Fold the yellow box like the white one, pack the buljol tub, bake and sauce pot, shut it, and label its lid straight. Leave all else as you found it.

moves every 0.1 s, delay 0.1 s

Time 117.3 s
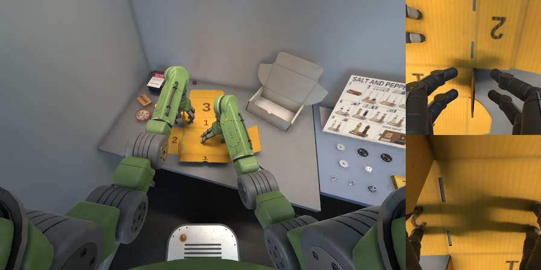C557 R522681360500600503400500503126t518409636i518589638m482588641r482415641e540626284 L476667381500600500400500501045t518531646i518470647m482469647r482531647e462606306 E500557

Lt500487500m500517496r500483496
Li500511500m500517496r500483496
Lm500517495r500483495
Lt500499500m500516493r500484493
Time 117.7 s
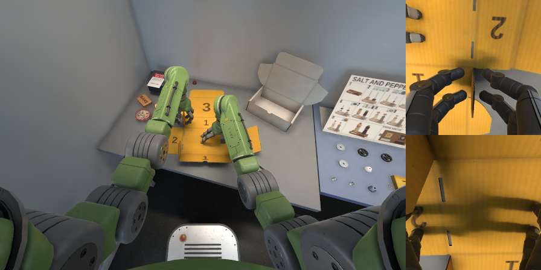C557 R522681360500600503400500503126t518409636i518589638m482588641r482415641e540626284 L476667381500600500400500501022t518519646i518480647m482485644r482515644e462606306 E500557

Lm500515493r500485493
Lm500515492r500485492
Lm500515492r500485492
hold
Lm500514492
hold
hold
L500499500
hold
L500498500
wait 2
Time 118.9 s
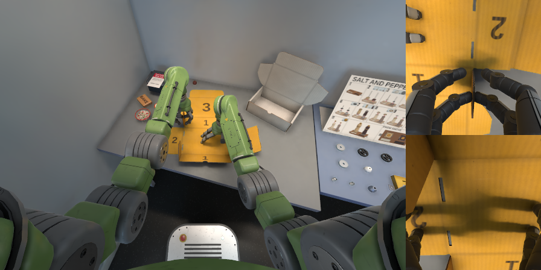C557 R522681360500600503400500503126t518409636i518589638m482588641r482415641e540626284 L476668381500600500400500501020t518518647i518482647m482493641r482507641e463606305 E500557

L501498498500501500500
L501497496500503500500
L500497493
L500496491
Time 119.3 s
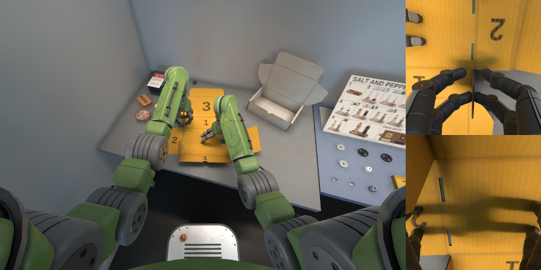C557 R522681360500600503400500503126t518409636i518589638m482588641r482415641e540626284 L476667380500600499400500503020t518518647i518482647m482493641r482507641e463606305 E500557

L500497488
L500498486
L500499484
L500502481501500500500
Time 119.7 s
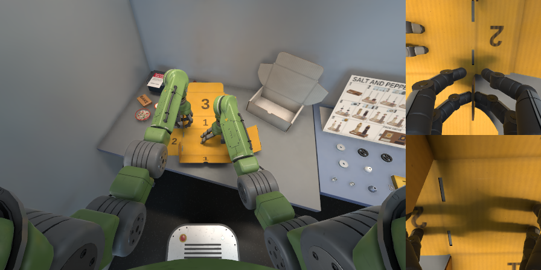C557 R522681360500600502400500501126t518409636i518589638m482589640r482415641e540626283 L476666375500600500400500503020t518518647i518482647m482493641r482507641e462609300 E500557

L500506479e497516479
R501511496 L499510478500500500500e497517478
R501505497497502499500 L499514479500500500500
R501497498497503499500 L499518480500500500500
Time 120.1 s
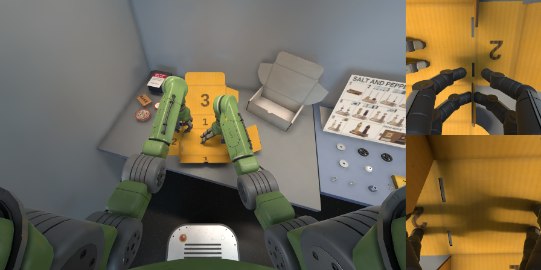C557 R522681360500600502400500500126t518409636i518589638m482589640r482416641e540626284 L476667367500600503400500503020t518518647i518482647m482493640r482507640e461614292 E500557

R505487494498503500500m500501499r500499500 L499521482
R510478488m500502498r500500501 L499522484499500500500r500489495
R516475482500502500500r500498500 L499521487m500512495r500490496
R520477479500501500500 L499519491
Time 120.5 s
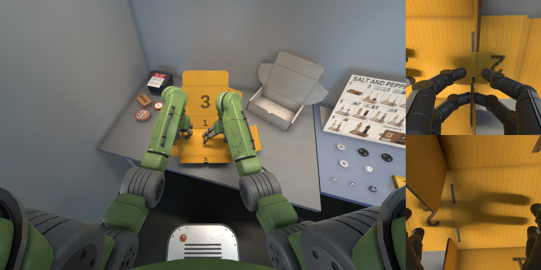C557 R525674356500600501400500503126t518409636i518586639m482589639r482416642e541624282 L476672361501600506400500503020t518518647i518482647m482493639r482506639e460619284 E500557

R513486487
R504496496m500501500
Rr500501500
hold
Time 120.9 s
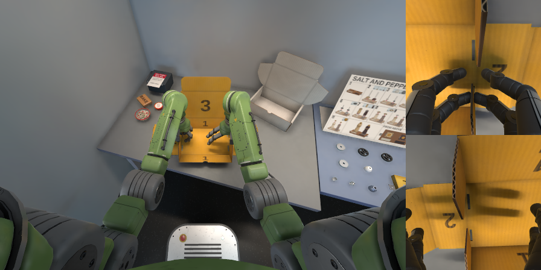C557 R530669351500600501400500504126t518409636i518586639m482592638r482415642e543624277 L476675360500600505400500503020t518518647i518482647m482493640r482506639e459621282 E500557

R500499499
L500499499500500500500
hold
hold
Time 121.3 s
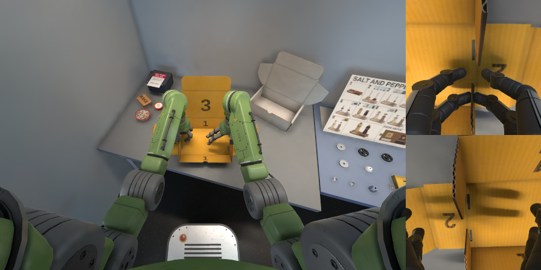C557 R530669351500600501400500504126t518409636i518586639m482591638r482416642e544624277 L476674360501600506400500503020t518518647i518482647m482493640r482506640e459620282 E500557

hold
hold
R506493492 L498508495498500500500
R512487486 L497512494497500501500
R509490489500500501500 L498511494
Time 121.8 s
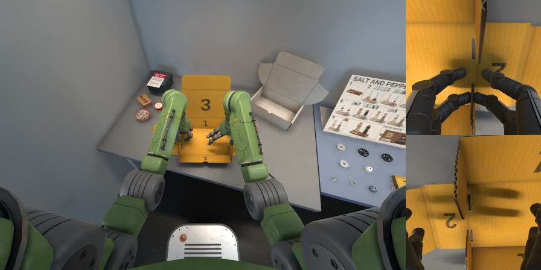C557 R531668350501600501400501504126t518409636i518586639m482591638r482416642e544623275 L476675360501600505400500503020t518518647i518482647m482493640r482506639e459620281 E500557

L500507497498500500500
hold
hold
L499504498
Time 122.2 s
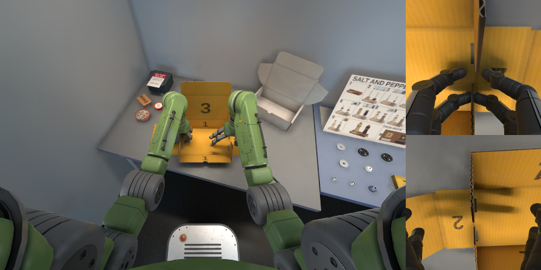C557 R533666348500600501400500504126t518409636i518586639m482591638r482416642e545623273 L476676359500600504400500504020t518518647i518482647m482493640r482506639e459621282 E500557

hold
Rt501504505i500491506m500499501r500509504
R500500499t501518511i500482508r500510505
Rt501512507i500482507m500493504r500518507
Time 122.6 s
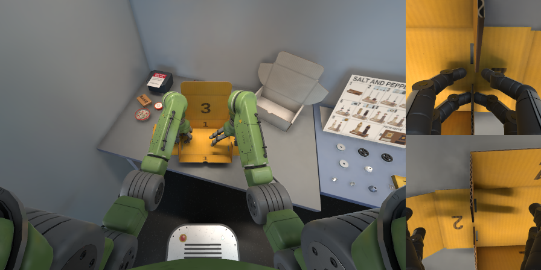C557 R533666347500600501400500504126t518411639i518582642m482591639r482420644e545623273 L476676359500600504400500503020t518518647i518482647m482493640r482506639e459621282 E500557

Rt500517508i500482506m500483509r500518506
Rt500529509i500482504m500483509r500518505
Rt500529509i500482504m500482508r500516504
Rt500529506i500481503m500486505r500512502
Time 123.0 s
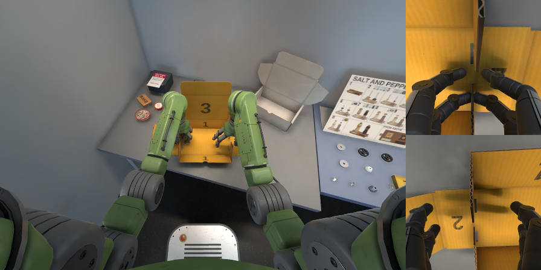C557 R533666347500600501400500504103t519440652i518559650m482575647r482440651e545623273 L476676359500600504400500503020t518518647i518482647m482493640r482506639e459621282 E500557

Rt500530502i500481501r500509500
Rt500527500i500481501m500493502r500506500
Rt500520498i500482499m500493501r500505499
Rt500513496i500482498m500494501r500506499
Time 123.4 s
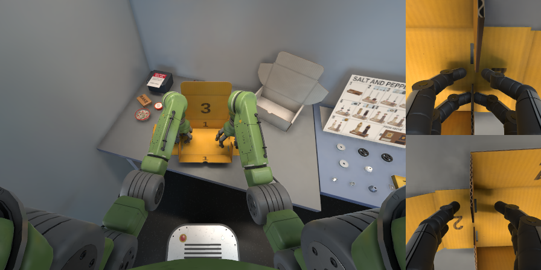C557 R533666347500600501400500504045t519476655i518537652m482563652r482451652e545623273 L476676359500600504400500503020t518518647i518482647m482493640r482506639e459621282 E500557

Rt500511495i500482497m500495500r500506499
Rt500511494i500482496m500494500r500506499
Rt500512493i500483495m500494500r500506499
Ri500483494m500494500r500505498
